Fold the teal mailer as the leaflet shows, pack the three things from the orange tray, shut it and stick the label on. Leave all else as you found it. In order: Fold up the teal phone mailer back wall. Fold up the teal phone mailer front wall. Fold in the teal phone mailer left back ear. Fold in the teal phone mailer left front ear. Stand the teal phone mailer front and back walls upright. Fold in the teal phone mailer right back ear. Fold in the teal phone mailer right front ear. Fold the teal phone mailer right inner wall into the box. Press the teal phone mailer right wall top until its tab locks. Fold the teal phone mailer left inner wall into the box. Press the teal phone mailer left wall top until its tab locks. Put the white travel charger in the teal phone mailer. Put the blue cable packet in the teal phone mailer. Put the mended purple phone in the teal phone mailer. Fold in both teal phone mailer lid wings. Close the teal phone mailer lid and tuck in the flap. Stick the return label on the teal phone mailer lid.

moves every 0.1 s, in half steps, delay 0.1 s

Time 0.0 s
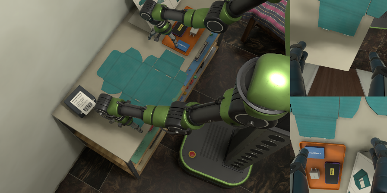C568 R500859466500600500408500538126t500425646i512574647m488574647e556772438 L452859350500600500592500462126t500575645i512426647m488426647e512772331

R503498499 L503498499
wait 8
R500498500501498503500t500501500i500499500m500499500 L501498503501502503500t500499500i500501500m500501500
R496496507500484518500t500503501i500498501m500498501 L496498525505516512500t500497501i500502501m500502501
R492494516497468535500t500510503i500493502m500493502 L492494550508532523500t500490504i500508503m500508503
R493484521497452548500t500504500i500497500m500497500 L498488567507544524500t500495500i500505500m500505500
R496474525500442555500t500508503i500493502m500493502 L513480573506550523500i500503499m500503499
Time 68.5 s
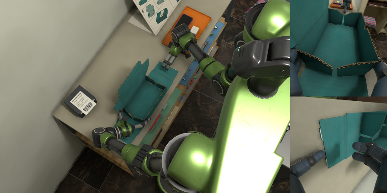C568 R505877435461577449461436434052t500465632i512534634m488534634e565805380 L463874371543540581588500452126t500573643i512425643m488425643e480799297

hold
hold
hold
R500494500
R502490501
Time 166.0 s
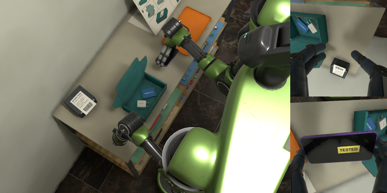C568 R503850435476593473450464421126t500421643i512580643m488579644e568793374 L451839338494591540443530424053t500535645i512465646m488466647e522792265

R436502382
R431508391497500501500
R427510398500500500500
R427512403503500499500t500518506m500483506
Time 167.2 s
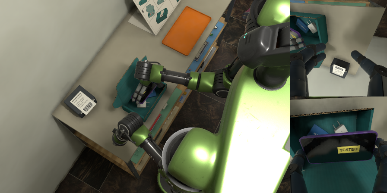C568 R474860394482596481448474418126t500421643i512579643m488579644e560793373 L451839338494591540443530424053t500535645i512465646m488466647e522792265

R497566496525500484500
R501560498520500488500
R501550498513500493500
R503542499
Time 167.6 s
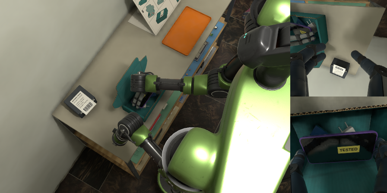C568 R474870393489599493447488416126t500421643i512580643m488579644e554792373 L451839338494591540443530424053t500535645i512465646m488466647e522792265

R501536498503500499500
R503530499
R503522499
hold
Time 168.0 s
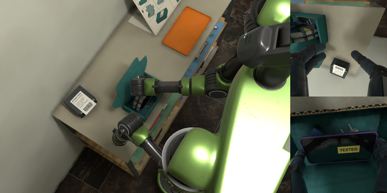C568 R474875393490599494447489416126t500421643i512580643m488579644e552791373 L451839338494591540443530424053t500535645i512465646m488466647e522792265

hold
hold
hold
R503498499
hold
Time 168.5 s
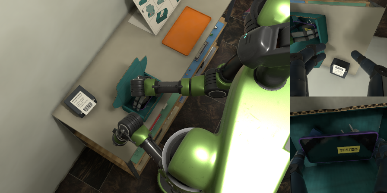C568 R474876393490599494447489416126t500421643i512580643m488579644e552791373 L451839338494591540443530424053t500535645i512465646m488466647e522792265

hold
hold
R503498499
hold
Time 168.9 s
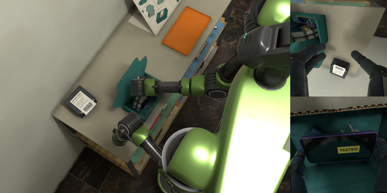C568 R474875393490599494447489416126t500421643i512580643m488579644e552791373 L451839338494591540443530424053t500535645i512465646m488466647e522792265

hold
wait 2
R500500500t500509504i500493503m500491504
R500502500t500499500i500500501m500500501
R500504500t500498499i500502499m500501499
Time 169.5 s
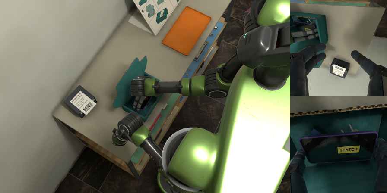C568 R474875393490599494447489416126t500420643i512580643m488579644e552791373 L451839338494591540443530424053t500535645i512465646m488466647e522792265

Rt500498498i500502498m500503498
Rt500497497i500503497m500503497
Rt500495496i500505496m500506495
Ri500504497m500505496
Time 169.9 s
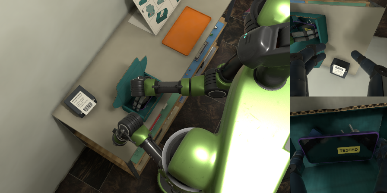C568 R474876393490599494447489416126t500417640i512583641m488582642e552791373 L451839338494591540443530424053t500535645i512465646m488466647e522792265

Rm500503498
hold
Rt500499500
R503482499
R503454499497500501500
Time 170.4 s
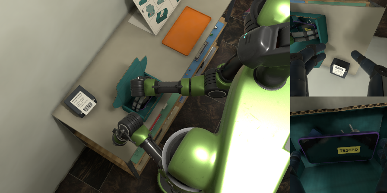C568 R474876393490599494447489416126t500413638i512586639m488586639e552791373 L451839338494591540443530424053t500535645i512465646m488466647e522792265

R504414500486500509500
R505380503468500522500
R510364507461500527500t500502501m500499500
R513370514470498523500t500507504i500496502m500495503
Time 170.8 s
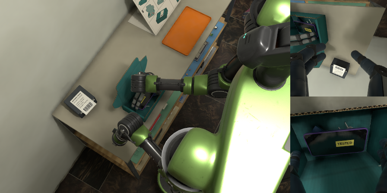C568 R474863393484598485448479418126t500412638i512586639m488586639e559793373 L451839338494591540443530424053t500535645i512465646m488466647e522792265

R520398522484498517500t500505503i500497503m500496503
R528434533496498512500
R535466541502498510500t500502502i500492506m500497503
R538482547505500512500t500502502i500494504m500496503
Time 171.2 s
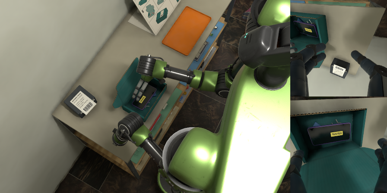C568 R476848397475594476451466420126t500418641i512584641m488582642e566793372 L451839338494591540443530424053t500535645i512465646m488466647e522792265

R539488550508500511500t500510505i500493504m500494504
R541488551508500511500t500506503i500492503m500493504
R541490551508500511500t500511503i500493502m500492503
R541490551508498511500t500507501i500494501m500492501
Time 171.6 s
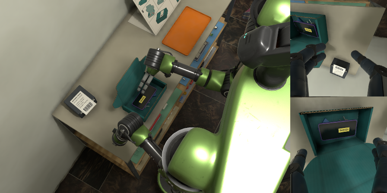C568 R482846405469593479453466418126t500425645i512575646m488576646e572793370 L451839338494591540443530424053t500535645i512465646m488466647e522792265

R541490551508498511500i500494500m500488500
R541490551508500511500t500504500i500495500m500496500
R539490550508500511500t500509500i500489500m500491500
R542490549508500511500t500504500i500495500m500495500
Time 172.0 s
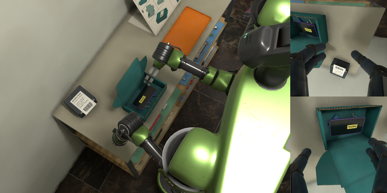C568 R488844413464592482456466417117t500432646i512567647m488566647e577793367 L451839338494591540443530424053t500535645i512465646m488466647e522792265

R541490551510500512500t500510500i500489500m500489500
R542490549510500512500t500502500i500498500m500499500
R535490541t500509501i500493501m500495501
R523494526t500503500i500497500m500497500
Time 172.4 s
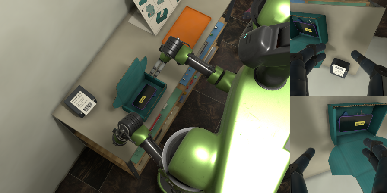C568 R494843421458590486458467415101t500441646i512558647m488558647e580793364 L451839338494591540443530424053t500535645i512465646m488466647e522792265

R511496513503500504500
Ri500500499m500500499
R502498501t500508500i500494500m500494500
Rt500502500i500498500m500498500
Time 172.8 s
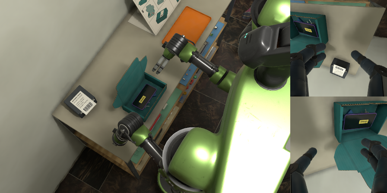C568 R496842424457589487459467415094t500444646i512555647m488555647e581792363 L451839338494591540443530424053t500535645i512465646m488466647e522792265

Rt500509500i500492500m500492500
Rt500496499i500503500m500502500
R503498499500498500500t500499500i500500499m500500499 L502498501
R501488507499490497500i500502500m500502500 L502492517501510498500
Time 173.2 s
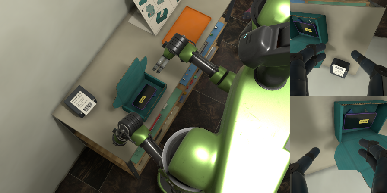C568 R496842424457589487459468415087t500447646i512552647m488552647e581792363 L451839338494591540443530424053t500535645i512465646m488466647e522792265

R501476516497478496500t500503500i500497500m500497500 L502484535500522496500
R499464522496470495500t500504500 L502478551501532494500
R500462525494466494500t500501499i500497500m500497500 L501476557501536494500
R499462527494464494500t500504500i500496500m500496500 L500476559501536494500
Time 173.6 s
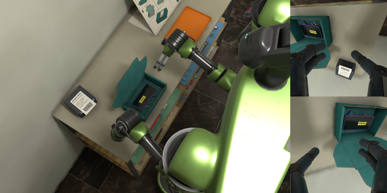C568 R496838426461590480470467411082t500450646i512549647m488549647e577793365 L452836344502591540434531432053t500535645i512465646m488466647e518793269

R496464525496464495500t500504500 L498478560501536494500
R483472518497464496500t500503500i500497500m500497500 L490482558501536494500
R471480512497464496500t500504500i500495500m500495500 L482488559501538494500i500501500
R460488506497462496500t500504500i500495500m500495500 L474490557502538496500
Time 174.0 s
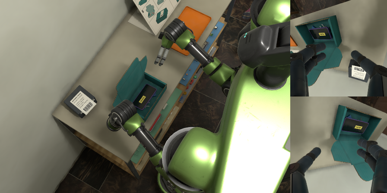C568 R494834430468590471487465407075t500453646i512546647m488546647e571793371 L451833354513591539423534446053t500535645i512466646m488466647e512793277

R454492505497462496500t500505500i500495500m500495500 L472492557502538496500
R454494505498462499500t500505500i500495500m500495500 L470494557501536498500
R453494502500462500500t500505500i500495500m500495500 L470494557503536499500
R455494503500462500500t500505500i500495500m500495500 L472494557503538499500
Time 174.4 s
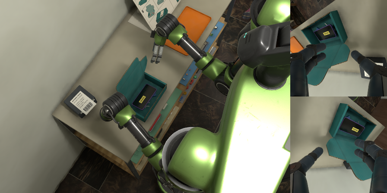C568 R487833431476590464505464407064t500459646i512540647m488540647e564793377 L446833363522591536414536463052t500535645i512466646m488466647e505793285

R455492503502464501500t500505500i500495500m500495500 L474492554502536501500
R468494501500474500500t500502500i500498500m500498500 L481494540502526501500
R482496500t500508498i500494499m500494499 L489496521
Rt500503500i500498500m500498500
